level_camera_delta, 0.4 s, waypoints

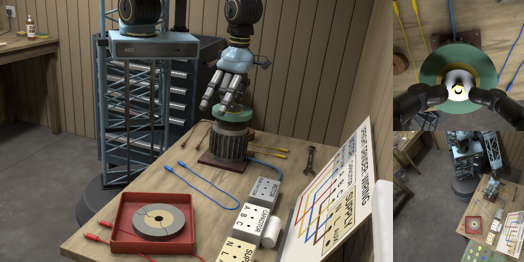R 137 379 1092, 0 100 0, -55 0 -84, 26, tips 0 -26 158, 30 125 157, 0 23 160, -30 125 157. Base. Camera 575, 3 40 91, 100 -7 0

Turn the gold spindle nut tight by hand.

R500501500501403500499t500500500i500500500m500500500r500500501 B500500500
